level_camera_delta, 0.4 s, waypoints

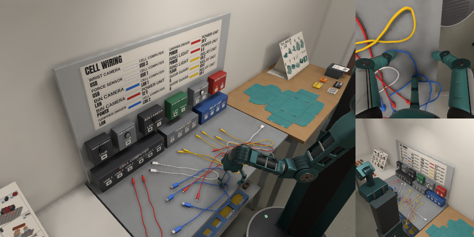R 255 961 779, -1 100 -1, 15 -1 -99, 84, tips 0 -54 152, 44 25 152, -40 23 151. Base. Camera 976, 1 61 79, 100 -1 0

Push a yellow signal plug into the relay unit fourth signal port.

R497496496501500499465t500510500i488493498m513493491 B500500500
